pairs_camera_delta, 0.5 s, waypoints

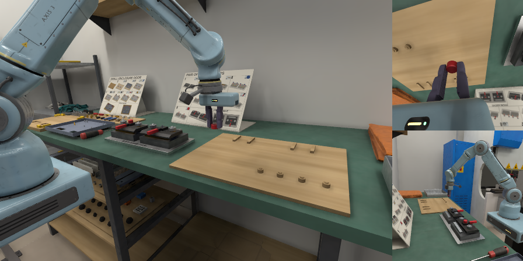R 45 -22 593, 7 96 28, -83 -10 54, 20. Base. Camera 267, -6 -96 -28

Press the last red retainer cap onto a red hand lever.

position x=-137 y=-33 z=+132 rotation rx=-0.4 ry=+0.5 rz=+0.1 grip=-10 | base forward=+0 left=+0 turn_left=+0.0
